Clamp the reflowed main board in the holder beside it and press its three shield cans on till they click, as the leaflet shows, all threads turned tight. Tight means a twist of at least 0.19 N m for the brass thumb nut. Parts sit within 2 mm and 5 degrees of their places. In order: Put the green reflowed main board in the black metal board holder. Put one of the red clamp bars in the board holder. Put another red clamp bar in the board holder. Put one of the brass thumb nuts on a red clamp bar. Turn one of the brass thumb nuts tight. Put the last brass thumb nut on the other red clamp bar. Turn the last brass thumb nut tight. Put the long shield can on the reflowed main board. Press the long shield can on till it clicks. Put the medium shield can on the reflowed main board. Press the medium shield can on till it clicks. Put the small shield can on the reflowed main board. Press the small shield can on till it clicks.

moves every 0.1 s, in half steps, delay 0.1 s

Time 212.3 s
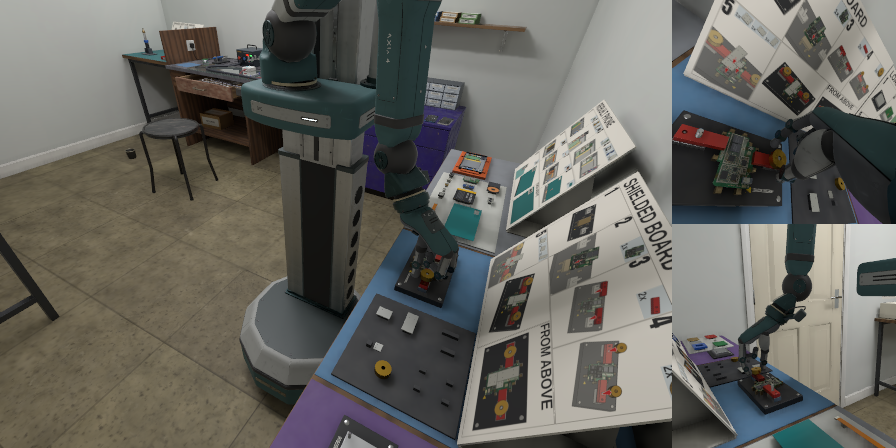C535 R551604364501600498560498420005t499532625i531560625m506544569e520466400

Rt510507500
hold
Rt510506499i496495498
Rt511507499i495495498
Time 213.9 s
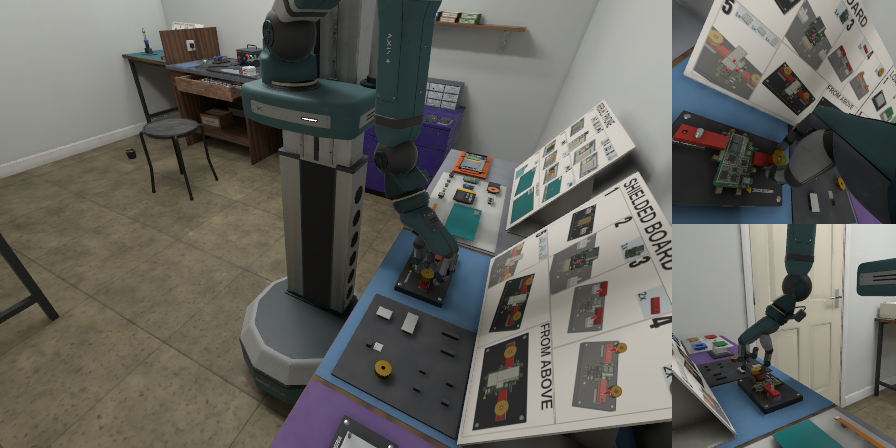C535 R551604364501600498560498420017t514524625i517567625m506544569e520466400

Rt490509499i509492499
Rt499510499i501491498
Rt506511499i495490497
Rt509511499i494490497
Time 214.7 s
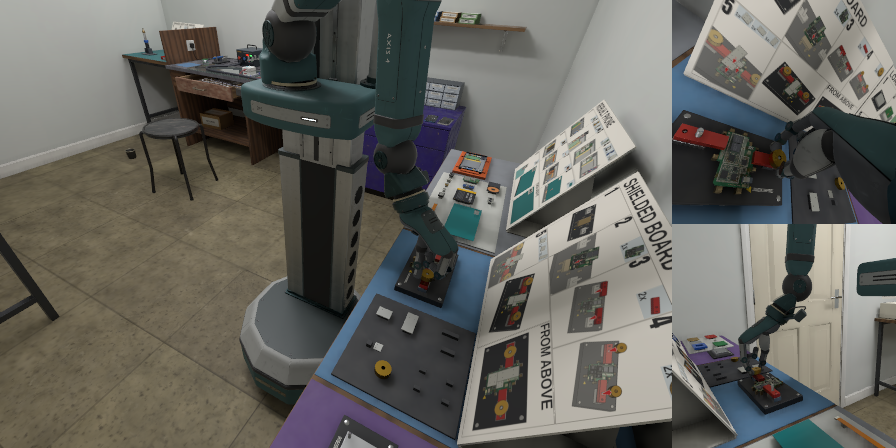C535 R551604364501600498560498420002t502534625i528557625m506544569e520466400

Rt512507498i494495497
Rt512508498i494494497
Rt512510497i494493497
Rt511511497
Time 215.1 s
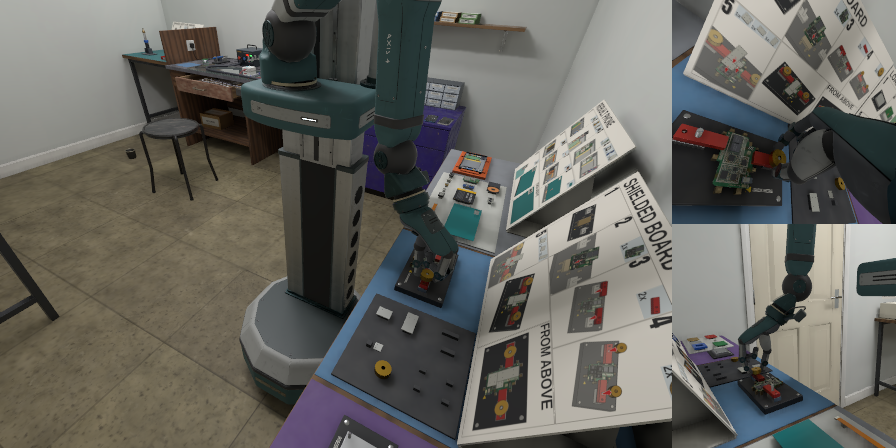C535 R551604364501600498560498420009t509529625i520561625m506544569e520466400

hold
Rt504499499i498503500
Rt503496499i498506500
Rt502496500
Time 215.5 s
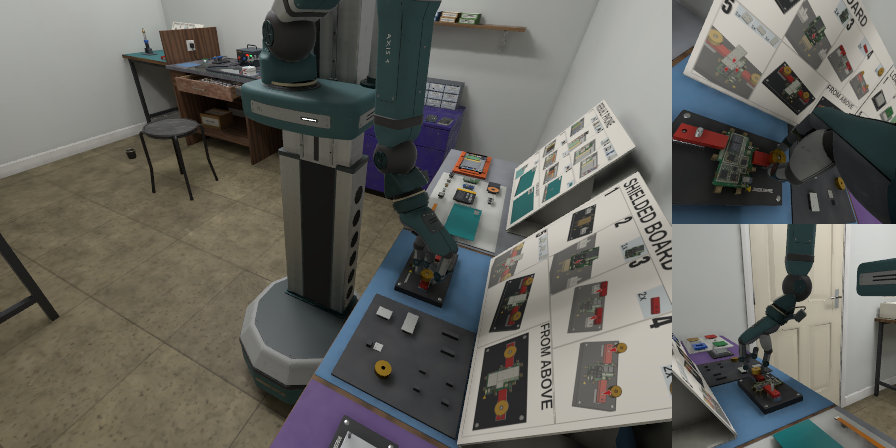C535 R551604364501600498560498420011t514528625i516563625m506544569e520466400

Rt495498500i504503500
Rt488502500i511499500
Rt484506500i515494500
Rt488508500i512492500
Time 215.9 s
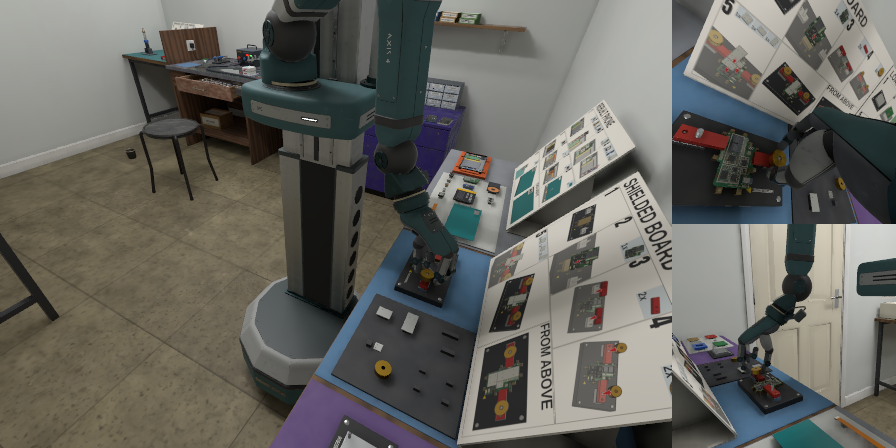C535 R551604364501600498560498420015t508525625i522567625m506544569e520466400

Rt496509500i505492499
Rt504511500i497491499
Rt508511499i494489497
Rt510507500i495493498
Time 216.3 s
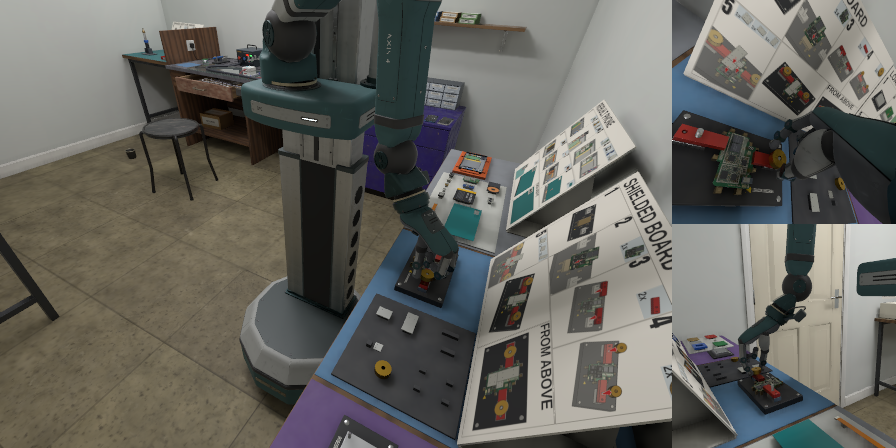C535 R551604364501600498560498420002t501534625i529557625m506544569e520466400

Ri496494498
Rt510506499i495495498
Rt511507498i495495497
Rt512507498i494495497
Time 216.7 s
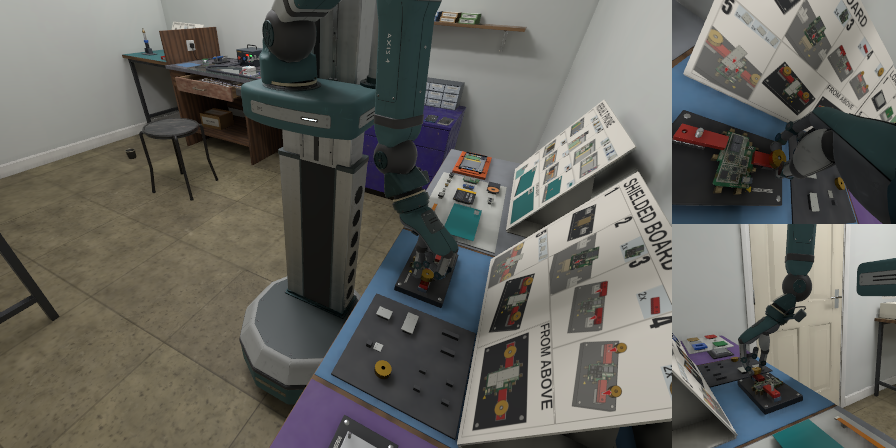C535 R551604364501600498560498420004t503532625i527558625m506544569e520466400

Rt512508498i494494497
Rt512509497i494493497
Rt511511497i495492497
hold
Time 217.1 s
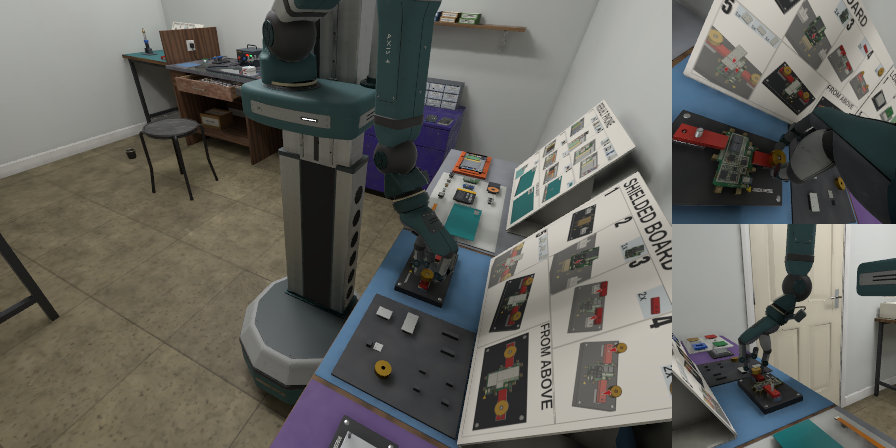C535 R551604364501600498560498420009t510529625i520561625m506544569e520466400

Rt504500500i497502501
Rt503497499i498505500
Rt502496499i499506500
Rt498497500i502504500
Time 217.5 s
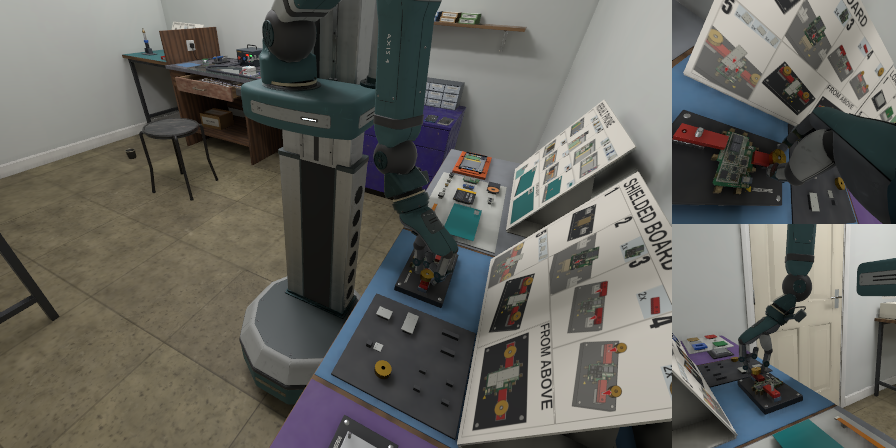C535 R551604364501600498560498420013t515526625i515564625m506544569e520466400

Rt491500500i509501500
Rt485505500i514496500
Rt485508500i514493500
Rt492509500i508492500
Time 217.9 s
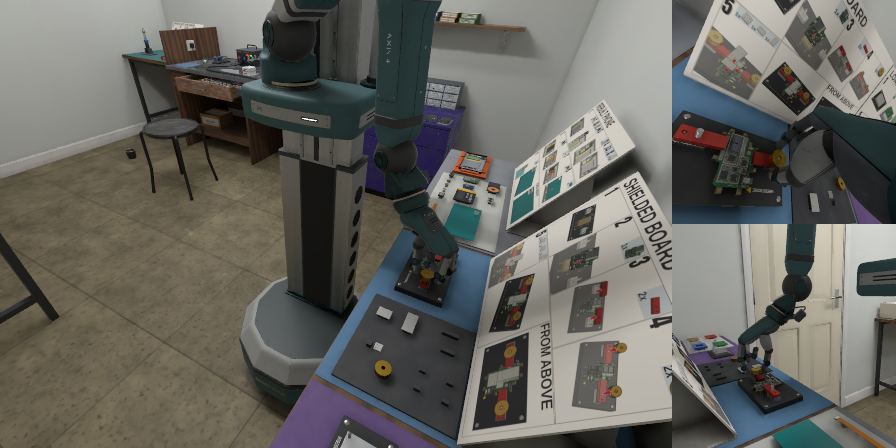C535 R551604364501600498560498420014t505526625i526566625m506544569e520466400

Rt501510500i500491499
Rt507511499i494489497
Rt509511499i494490497
Rt509506500i495494498
